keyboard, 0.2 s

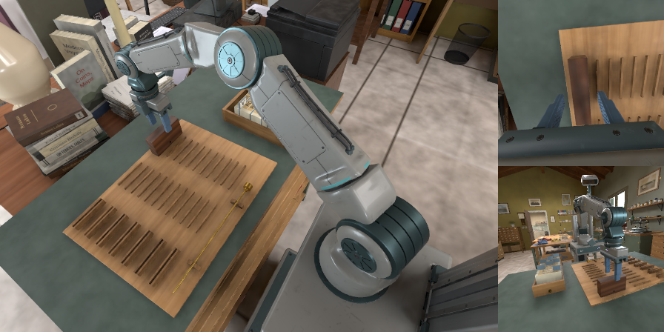R -292 600 602, 1 100 0, 86 -1 -52, 54. Base. Camera 697, -1 81 59, 100 2 0

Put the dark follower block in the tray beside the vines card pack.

> f9
